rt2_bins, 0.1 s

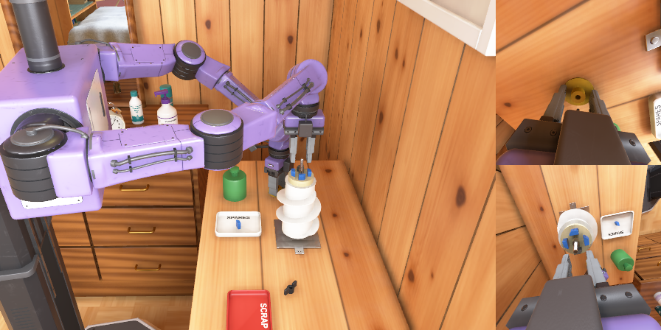R 599 22 240, -1 0 -100, -98 18 0, 31. L 594 208 18, 0 0 -100, -70 -71 0, 46. Camera 284 -879 795, 16 84 -52, 98 -19 0

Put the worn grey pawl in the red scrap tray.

0 128 129 127 128 128 128 171 128 128 128 128 128 128 132
